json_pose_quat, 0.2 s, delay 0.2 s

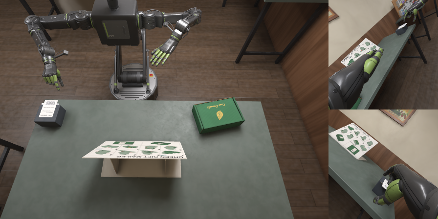R 514 -303 892, 58 19 -79, 74 27 61, 51, tips 15 2 125, 15 92 126, 6 44 74, -10 40 66, -22 39 60. L 355 303 939, 25 -22 -94, -72 61 -34, 29, tips 55 -104 74, 27 -143 97, 4 -153 102, -18 -145 97, -40 -123 85. Base. Camera 1124 307 1763, -46 1 -89, 1 100 1
{"right": {"position": [0.514, -0.303, 0.892], "rotation": [0.192, 0.547, 0.772, 0.262], "gripper": 0.051, "thumb": [0.015, 0.002, 0.125], "index": [0.015, 0.092, 0.126], "middle": [0.006, 0.044, 0.074], "ring": [-0.010, 0.040, 0.066], "little": [-0.022, 0.039, 0.060]}, "left": {"position": [0.355, 0.303, 0.939], "rotation": [0.070, -0.416, 0.893, -0.155], "gripper": 0.029, "thumb": [0.055, -0.104, 0.074], "index": [0.027, -0.143, 0.097], "middle": [0.004, -0.153, 0.102], "ring": [-0.018, -0.145, 0.097], "little": [-0.040, -0.123, 0.085]}, "base": [0.000, 0.000, 0.000]}

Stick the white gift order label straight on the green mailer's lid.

{"right": {"position": [0.514, -0.302, 0.892], "rotation": [0.193, 0.546, 0.772, 0.261], "ring": [-0.011, 0.040, 0.066], "little": [-0.021, 0.039, 0.060]}, "left": {"position": [0.356, 0.304, 0.939], "rotation": [0.069, -0.416, 0.893, -0.156], "gripper": 0.030, "index": [0.027, -0.143, 0.096], "middle": [0.005, -0.153, 0.101], "little": [-0.041, -0.123, 0.085]}, "base": [-0.009, -0.025, -0.008]}
